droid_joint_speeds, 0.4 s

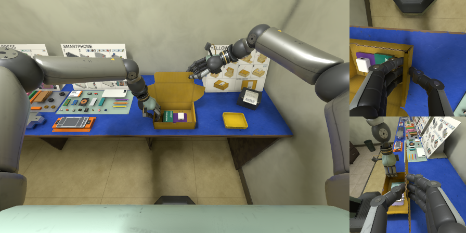R joints 92 34 -91 62 -54 50 135, 684 -84 264, -1 85 -53, 100 1 1, 0, tips 0 -11 145, 23 6 147, 0 5 147, -23 5 147. L joints 98 28 -116 88 -57 14 62, 581 118 63, 0 -20 -98, 0 98 -20, 4, tips 0 9 144, 23 -13 146, 0 -12 147, -23 -12 147. Torso joints 722. Base. Head 0 52. Camera 132 -1 641, 61 0 -79, 0 -100 0

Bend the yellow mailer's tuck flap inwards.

[-0.08, 0.14, 0.08, 0.23, 0.15, -0.16, -0.01, 1.00, 0.000, 0.026, -0.017, 0.000, -0.014, -0.008, 0.000, -0.015, -0.006, 0.000, -0.013, -0.007, -0.01, 0.00, 0.00, 0.00, 0.01, -0.01, 0.00, 1.00, 0.000, 0.000, 0.000, 0.000, 0.000, 0.000, 0.000, 0.000, 0.000, 0.000, 0.000, 0.000, 0.008, 0.000, 0.000, 0.000, 0.00, 0.00]
